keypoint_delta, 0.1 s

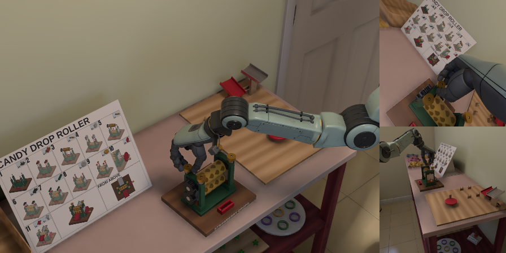R -3 1187 1192, 0 100 -1, -89 0 46, 17, tips 19 38 148, 31 75 150, 8 74 149, -13 52 67. Base. Camera 1358, 0 66 75, 100 0 0

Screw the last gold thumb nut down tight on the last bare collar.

R499499497483500504517500501t505527490i497485495m500489495r500500500 B500500500
